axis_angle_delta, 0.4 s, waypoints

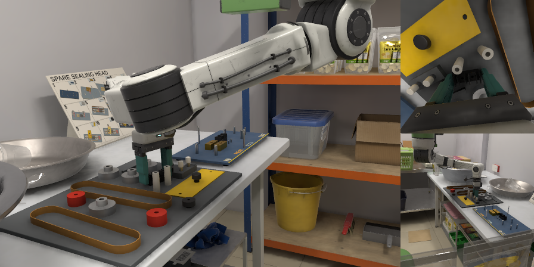R 746 28 29, 0 0 -100, 30 95 0, 64. Base. Camera 206 779 348, 46 -86 -23, -88 -47 -4

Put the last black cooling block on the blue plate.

position: 0.0 0.0 0.0; rotation: -0.06 -0.26 -0.97 0.5; gripper: 4.7
base: 0.0 0.0 0.0
